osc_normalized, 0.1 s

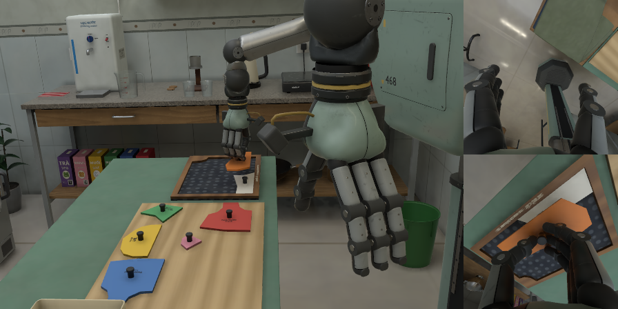R 287 -617 89, 1 2 -100, 78 63 2, 11, tips 0 -14 145, 23 12 146, 0 15 147, -23 12 146. L 422 296 315, 0 0 -100, 14 -99 0, 126, tips 0 76 145, 23 -74 147, 0 -74 147, -23 -74 147. Base. Camera 650 734 570, -23 -92 -33, -97 26 -4

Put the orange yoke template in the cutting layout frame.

[-0.070, -0.147, -0.019, 0.000, 0.000, 0.000, 1.00, 0.000, 0.000, 0.000, 0.000, 0.000, 0.000, 0.000, 0.000, 0.000, 0.000, 0.000, 0.000, 0.000, 0.000, 0.000, 0.000, 0.000, 0.000, -1.00, 0.000, 0.000, 0.000, 0.000, 0.000, 0.000, 0.000, 0.000, 0.000, 0.000, 0.000, 0.000, 0.000, 0.000, 0.000]
